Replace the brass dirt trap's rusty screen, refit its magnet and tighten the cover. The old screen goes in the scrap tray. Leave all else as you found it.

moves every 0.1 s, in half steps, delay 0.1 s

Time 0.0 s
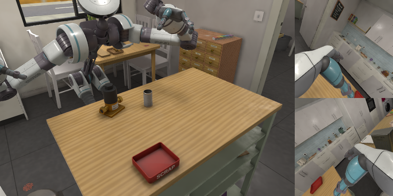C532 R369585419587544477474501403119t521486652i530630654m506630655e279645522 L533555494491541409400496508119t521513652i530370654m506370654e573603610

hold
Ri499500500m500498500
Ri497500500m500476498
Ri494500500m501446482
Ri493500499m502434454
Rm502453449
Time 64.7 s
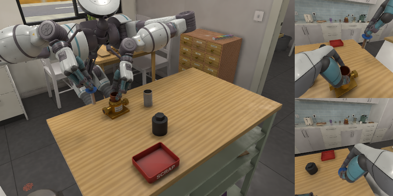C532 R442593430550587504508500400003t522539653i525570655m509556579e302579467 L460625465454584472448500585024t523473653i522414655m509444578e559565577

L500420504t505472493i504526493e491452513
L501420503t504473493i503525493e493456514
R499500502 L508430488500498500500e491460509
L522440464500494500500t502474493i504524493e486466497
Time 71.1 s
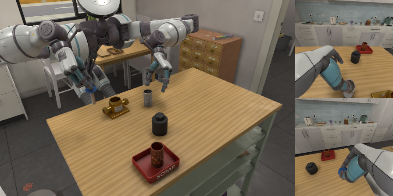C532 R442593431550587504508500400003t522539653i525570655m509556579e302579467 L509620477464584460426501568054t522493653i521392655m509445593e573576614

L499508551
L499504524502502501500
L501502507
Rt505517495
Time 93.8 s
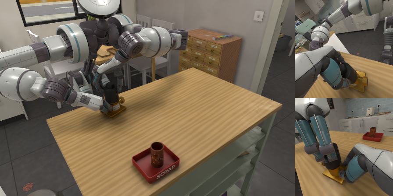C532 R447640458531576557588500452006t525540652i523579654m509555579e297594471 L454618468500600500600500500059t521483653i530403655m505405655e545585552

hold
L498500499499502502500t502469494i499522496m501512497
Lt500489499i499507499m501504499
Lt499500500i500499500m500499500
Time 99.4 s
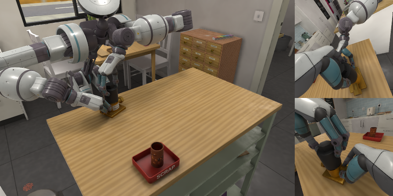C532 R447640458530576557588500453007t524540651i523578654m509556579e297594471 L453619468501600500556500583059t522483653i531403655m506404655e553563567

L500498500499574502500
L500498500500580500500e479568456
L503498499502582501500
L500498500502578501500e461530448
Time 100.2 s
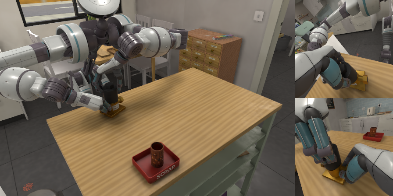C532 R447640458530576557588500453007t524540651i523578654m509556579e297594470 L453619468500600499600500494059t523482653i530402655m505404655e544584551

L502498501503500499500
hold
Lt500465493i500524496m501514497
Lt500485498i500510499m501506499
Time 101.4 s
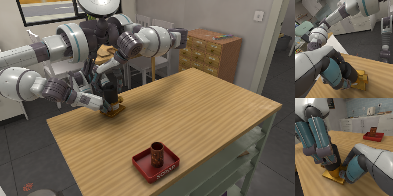C532 R447640458530576557588500453007t524540651i523578654m509556579e297593470 L453619468500600500600500499068t523487653i530397655m505399655e545582552

L501498503500422500500t499508500i500490500m501491500
L499498502499418502500t499509500i500491500m501490500e529428554
L499500502499424502500m500493499
L499498502499430502500i500498500m500496499
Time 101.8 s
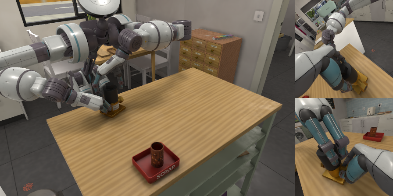C532 R447640458530576557588500453007t524540651i523578654m509556579e297593470 L454619468501600500586499552092t521498653i530384655m506387655e552572563

L499500502500432500500i500501500e492414525
L499500502500432500500
L499502502498432499500e485452504
L499502502498430499500e487506480
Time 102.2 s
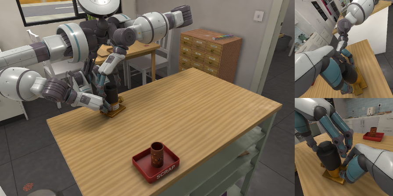C532 R447640458530576557588500453007t524540651i523578654m509556579e297593470 L454619468500600501549499587098t521501653i530383655m506383654e551554568

L500502500500422500500e485528463
L500500500500414500500
L498500499501406498500
L496500500502398496500
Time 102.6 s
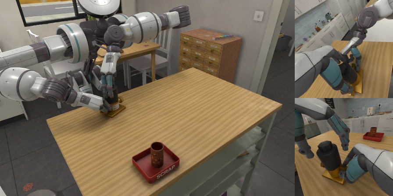C532 R447640458530576557588500453007t524540651i523578654m509556579e297594470 L454619468499600501493499600098t521501653i530383655m506383654e547555562

L498502499500394496500e409456426
L500502500500392496500e404460428
L500500500502392496500
L497500501502394496500e410492434
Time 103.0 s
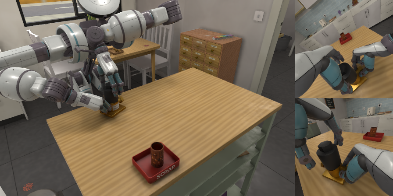C532 R447640458530576557588500453007t524540651i523578654m509556579e298593470 L454619468498600500425499566098t521501653i530383655m506383654e530547549

L498500499502394496500
L500500500502394496500e428514447
L500500500504406497500e439504461
L500500500504424497500e449486477
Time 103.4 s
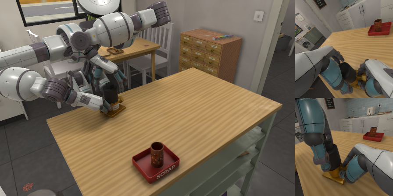C532 R447640458530576557588500453007t524540651i523578654m509556579e297593470 L453619468498600499400498493098t521501653i530383655m506383654e514548536

L500498500502452496500
hold
hold
L502500501i500499500m500501500
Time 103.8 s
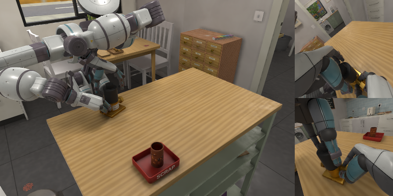C532 R447640458530576557588500453007t524540651i523578654m509556579e297593470 L453619468500600500410500457098t521501653i530383655m506383654e507546533

L502500501500502500500t500496500i500502500m500504500
L502500501500504500500t500493500i500506500m500508500
L502500501500506500500t500490500i500509500m500510500
L499500502500522500500t500490500i500510500m500511500
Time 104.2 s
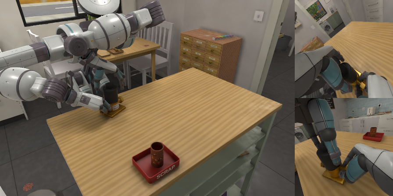C532 R447640458530576557588500453007t524540651i523578654m509556579e297593470 L454619468500600500409500458091t521498653i530385655m506387654e508546533

L499500502500544500500t500489500i500510500m500511500e513482515
L502500501500570500500t500490500i500510500m500511500
L502498501500594500500t500491500i500510500m500511500
L502500501497604501500t500503500i500510500m500506500e567486550
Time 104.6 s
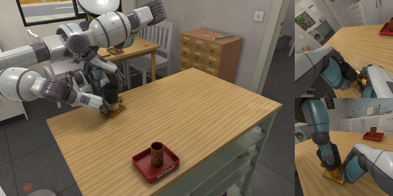C532 R447640458530576557588500453007t524540651i523578654m509556579e297594470 L454619468500600500401500489065t521485653i530398655m506401654e511544536

L502500501497606501500t500495499i500503499m500502499
L499500502499608502500t501478497i500511498m500505498e585504564
L499500502499606502500t502463493i500520496m500510497
L499498502496604503500t502461492i499524496m501513497e594534571
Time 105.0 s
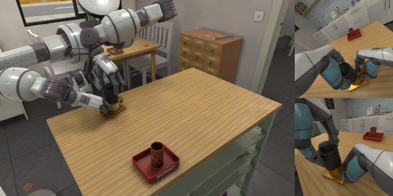C532 R447640458530576557588500453007t524540651i523578654m509556579e297594470 L454619468501600501423500563061t522484653i530402655m506403654e527542548

L502498501498602504500t503459490i499527494m501516496
L502498501498594504500m501517496e581556562
L502498501498586504500e560538554
L502496501498582504500e545530544
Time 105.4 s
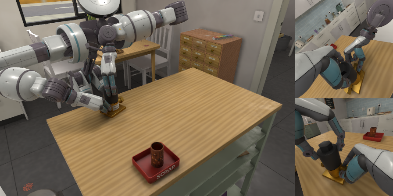C532 R447640458530576557588500453007t524540651i523578654m509556579e297594471 L454619468501600501487499599059t522482653i530402655m505404654e544551561

L502496501498576504500
L503496499498572504500
L503498499499570502500
L503498499501570503500
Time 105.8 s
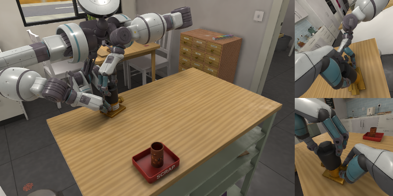C532 R447640458530576557588500453007t524540651i523578654m509556579e297594470 L454619468501600500544499590059t522482653i530402655m505404654e552560567

L503498499501570503500e504570482
L503498499501572503500
L500498500501578503500
L503498499501582503500e469560449
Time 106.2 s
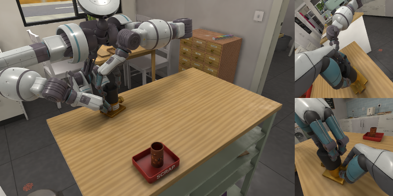C532 R447640458530576557588500453007t524540651i523578654m509556579e297594470 L454619468501600500584499554059t523482653i530402655m505404654e553574563

L500498500501578503500e464530451
L500498500502568501500t501461490i499528494
L500498500502544501500e470510465
hold
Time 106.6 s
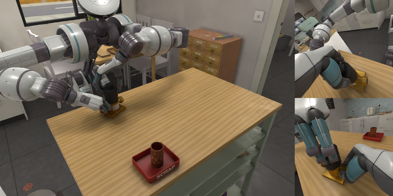C532 R447640458530576557588500453007t524540652i523578654m509556579e297594470 L454619468501600499600499500059t522482653i530402655m505403655e546583553

L502498501502502501500
Rt506530488
Lt501466493i499524496m501514497
L501498498t500485498i500510499m500506499
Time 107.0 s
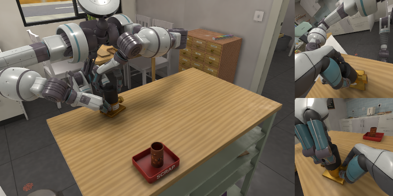C532 R447640458530576557588500453007t525540652i523578654m509556579e297594470 L453620468501600500600499493059t522482653i530402655m505403655e544583551

L500498496t500501500i500499500m500500501
L500498496m500499500
L500498496
Lt499500500i499500500m500499499
L499500497500498500500t499501500i499499500m500498500
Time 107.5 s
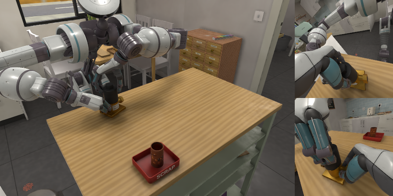C532 R447640458530576557588500453007t525540652i523578654m509556579e297594470 L453619468500600500600500492063t523484653i531399655m505402655e543583551

L499500497500478500500t499506500i499495500m500495500
L501500498500452500500t498509500i500490500m500492500e530482535
L502498501500432500500t499510500i500489500m500490500e540464551
L501498503499420502500t499509500i500490500m501489500e537442556
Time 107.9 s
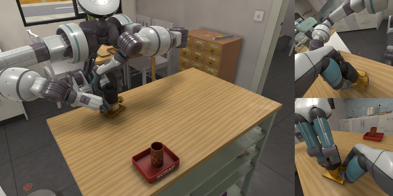C532 R447640458530576557588500453007t525540652i523578654m509556579e297594470 L453619467501600500600499510074t522490653i530394655m505397655e546582554

L499498502499418502500t500508500i500491500m501489500
L499498502499424502500i500495500m500493500e519424547
L499500502499430502500
L499498502499432502500i500501500e493412528
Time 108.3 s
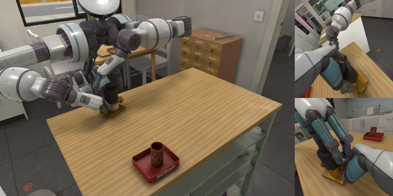C532 R447640458530576557588500453007t525540652i523578654m509556579e297593470 L453619468501600501578499563098t521500653i530382655m506384655e552567564

L499500502497432501500i500502500
L499500502497432501500e483452503
L499500502500430500500e493510483
L500502500500422500500e485534462
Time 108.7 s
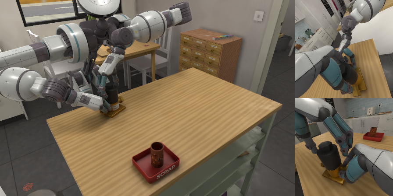C532 R447640458530576557588500453007t525540652i523578654m509556579e297594470 L453619468500600500537500593098t521501653i530383655m505383655e549552568

L501500498500414500500
L496500498500406500500
L496500500499398497500e422446437
L497500501500394496500
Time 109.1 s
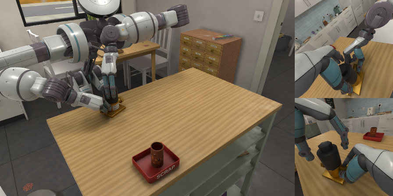C532 R447640458530576557588500453007t525540652i523578654m509556579e297593470 L453619468498600501475499597098t521501653i530383655m505383655e543553559

L498500499502394496500e404462428
L498502499504394497500
L500500500502394496500e410494434
L499500502502394496500e418506440
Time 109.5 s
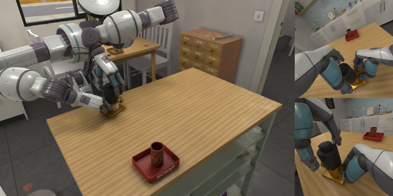C532 R447640458530576557588500453007t525539652i523578654m509556579e297593470 L453619468498600500414499550098t521501653i530383655m505383655e525546544

L499500502504394497500e427510449
L500500500504406497500e439506461
L498500499502424496500e452494476
L500500500501452498500
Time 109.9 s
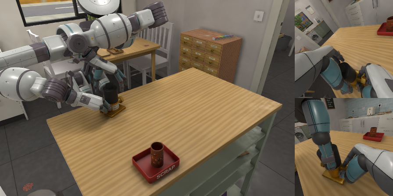C532 R447640458530576557588500453007t525539652i523577654m509556579e297594470 L453619468499600500403499477098t521501653i530383655m505383655e511547534

Le487494496
L500500500502496501500
hold
L500500500
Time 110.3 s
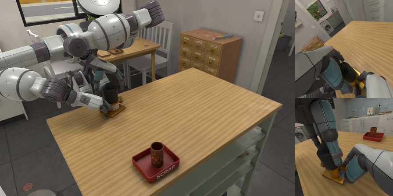C532 R447640458530576557588500453007t525539652i523578654m509556579e297594470 L453619468500600500410500456098t521501653i530383655m505383655e507546533

L501500503t500497500i500503500m500504500
L503500504500502500500t500493500i500507500m500507500
L503500504500504500500t500490500i500509500m500510500
L501500503500504500500t500490500i500510500m500510500
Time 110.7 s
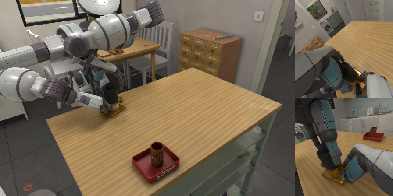C532 R447640458530576557588500453007t525539652i523578654m509556579e297594470 L453619468500600500410500457088t521496654i530389655m505388655e507546533

L499500502498516499500t500490500i500510500m500511500
L500500500498536499500t500490500i500511500m500511500
L502500501500564500500t500491500i500511500m500511500
L502500501500588500500t500491500i500499500m500500499e545480535
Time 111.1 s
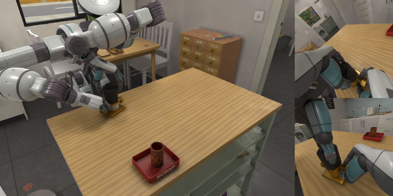C532 R447640458530576557588500453007t525539652i523578654m509556579e297594470 L454619468500600500403500476064t522484654i530399655m505401655e509545534

L500498500498602499500t500493499i500505499m501503499
L499500502497606501500t501478497i500515498m501508498e578508550
L502500501499606502500t503465492i500525495m501515496e599542553
L503498499499604502500t504463491i499526495m500515496
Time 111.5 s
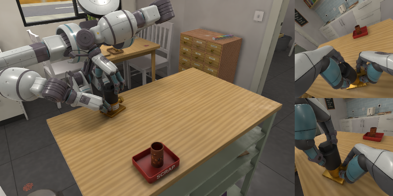C532 R447640458530576557588500453007t525539652i523578654m509556579e297594470 L453620468501600501413500550060t521482653i530401655m506402655e521544543

L503498499499602502500t504460490i499528494m500517496e593540566
L500498500498604504500e590544571
L502498501498600504500
L503498499498592504500e568552558
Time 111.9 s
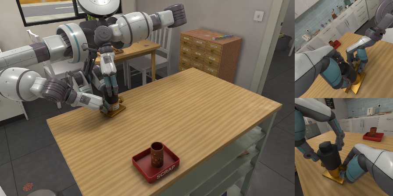C532 R447640458530576557588500453007t525539652i523577654m509556579e297594470 L453620468501600501473499596059t522482653i530402654m505403654e540553556

L501498498498586504500
Rt504530488i507466484 L501498498498580504500
L503498499498574504500e530552521
L501498498498572504500
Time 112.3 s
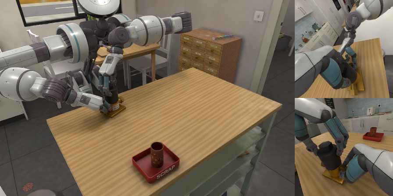C532 R447640458530576557588500453007t525539652i523577654m509556579e297594470 L453620468502600500536499593059t522482653i530402654m505404654e552564565

L501498498501572503500
L501498498501574503500
L501498498501576503500
L501498498501580503500t501460490e477560460
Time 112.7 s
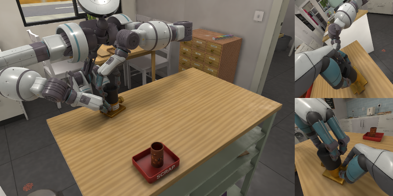C532 R447640458530576557588500453007t525539652i524577654m509556579e297593470 L453620468501600500580499560059t523482653i530402654m505404654e553576564

L501498498501582503500
L500498500501576503500e462526450
L500498500502568501500
L500498500502544501500e471506468
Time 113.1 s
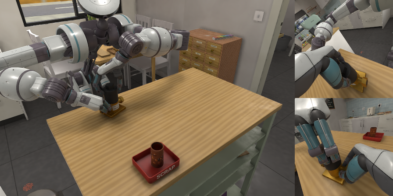C532 R447640458530576557588500453007t525539652i524577654m509556579e297594470 L454620468501600499600499506059t523482653i530402654m505404655e547586555

hold
L501498498502502501500
hold
Lt500465492i499523496m502513497
